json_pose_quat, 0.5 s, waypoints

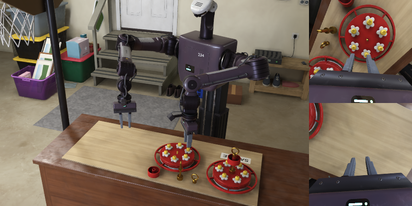R 594 -82 106, 13 16 -98, 77 -64 0, 28. L 517 246 120, 0 0 -100, -61 -79 0, 33. Base. Camera 1529 946 954, -66 -59 -46, -67 74 1
{"right": {"position": [0.594, -0.082, 0.106], "rotation": [0.045, -0.901, -0.421, -0.094], "gripper": 0.028}, "left": {"position": [0.517, 0.246, 0.120], "rotation": [0.001, -0.947, 0.321, -0.001], "gripper": 0.033}, "base": [0.000, 0.000, 0.000]}

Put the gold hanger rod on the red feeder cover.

{"right": {"position": [0.595, -0.082, 0.105], "rotation": [0.045, -0.901, -0.421, -0.093]}, "left": {"position": [0.594, 0.278, 0.126], "rotation": [0.000, -1.000, 0.016, -0.001], "gripper": 0.040}}
